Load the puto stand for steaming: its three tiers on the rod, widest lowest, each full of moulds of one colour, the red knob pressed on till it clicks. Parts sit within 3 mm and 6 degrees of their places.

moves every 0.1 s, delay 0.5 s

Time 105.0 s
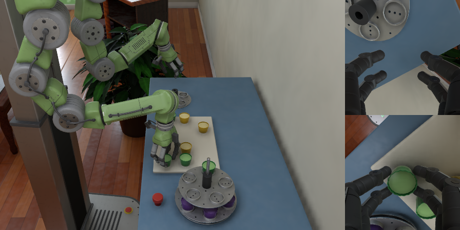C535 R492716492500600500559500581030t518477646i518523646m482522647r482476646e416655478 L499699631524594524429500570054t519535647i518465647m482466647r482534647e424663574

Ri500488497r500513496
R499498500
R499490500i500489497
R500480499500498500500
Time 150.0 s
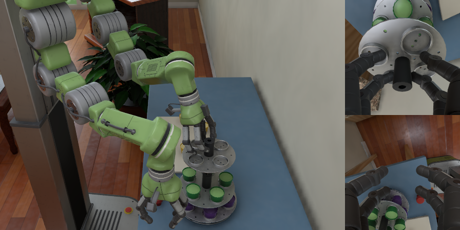C535 R492676394500600500403500524042t519471646i518529647m482529646r482471646e440626450 L522667452530594483549500587050t519533646i518467647m482481645r482519645e462635523

L499522501
L499523501
L499519502
L498512502
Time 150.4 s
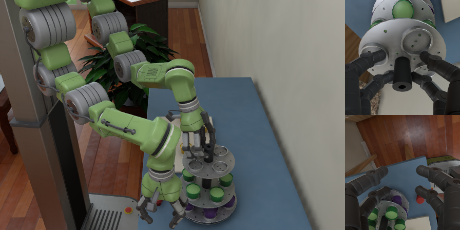C535 R492676394500600500403500524042t519471646i518529647m482529646r482471646e440626450 L522672452530594483549500587050t519533646i518467647m482481645r482519645e462636523

L498505502
hold
hold
L499499502m500517493r500482493
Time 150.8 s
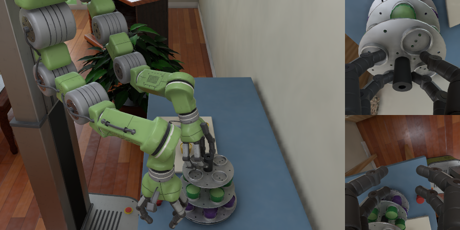C535 R492676394500600500403500524042t519471646i518529647m482529646r482471646e440626450 L522684451530594483549500587050t519533646i518467647m482481645r482519645e460639525

Lm500506498r500494498
Lm500499500r500501500
Lt500502500i500498500m500499500r500501500
Lt500503500i500497500m500499500r500502500
